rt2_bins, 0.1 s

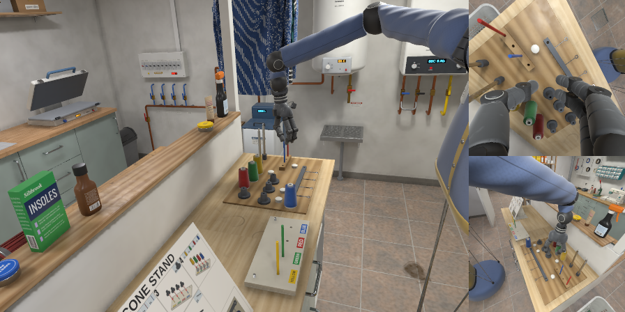R 687 -639 1055, -11 1 -99, -76 64 9, 31, tips 0 -27 176, 15 26 178, -15 26 178. Base. Camera 376 784 1600, 35 -85 -39, -94 -35 -7

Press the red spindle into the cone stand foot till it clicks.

0 132 105 128 128 128 128 204 128 128 128 128 128 128 128 128 128 128 128 128
